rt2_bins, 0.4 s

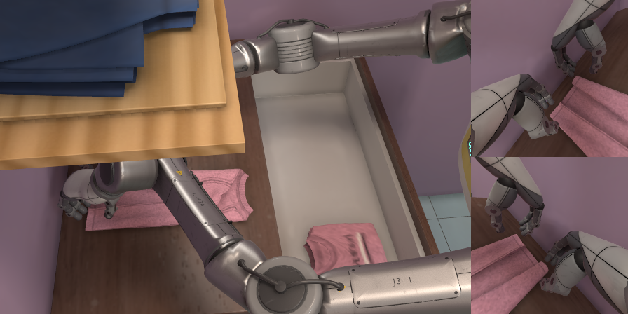R 849 -129 244, 0 5 -100, 88 47 2, 36, tips 14 25 134, 25 77 135, 7 77 135, -11 77 132. L 830 -5 243, 0 -3 -100, -96 28 -1, 36, tips 14 -24 134, 25 -77 135, 7 -77 135, -11 -77 132. Base. Camera 532 589 1150, 2 -63 -77, -100 -5 1

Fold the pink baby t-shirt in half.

0 128 136 112 126 128 128 167 128 128 128 128 128 128 128 128 128 128 128 128 132 120 113 128 128 128 165 128 128 128 128 128 128 128 128 128 128 128 128 128 128 128
